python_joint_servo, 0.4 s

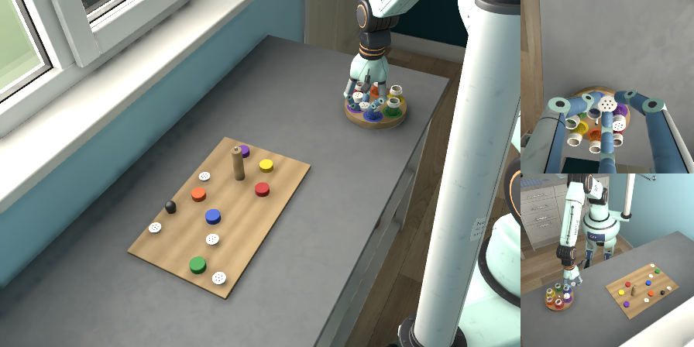R joints 1 43 88 1 41 -30, 549 -10 95, 1 1 -100, 88 47 1, 24, tips 0 -20 147, 18 10 147, -18 10 146. Torso joints 278. Base. Camera -308 482 854, 68 -16 -72, -29 -96 -6
arm.servo_j([0.020, 0.755, 1.529, 0.012, 0.714, -0.516])
arm.gripper.move(0.024)
arm.move_thumb(0.000, -0.020, 0.147)
arm.move_index(0.018, 0.010, 0.147)
arm.move_middle(-0.018, 0.010, 0.146)
torso.move(0.278)
base.move(0.000, 0.000, 0.000)

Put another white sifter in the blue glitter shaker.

arm.servo_j([0.085, 0.794, 1.424, 0.012, 0.784, -0.539])
arm.gripper.move(0.009)
arm.move_thumb(0.000, -0.016, 0.145)
arm.move_index(0.011, 0.007, 0.144)
arm.move_middle(-0.011, 0.006, 0.144)
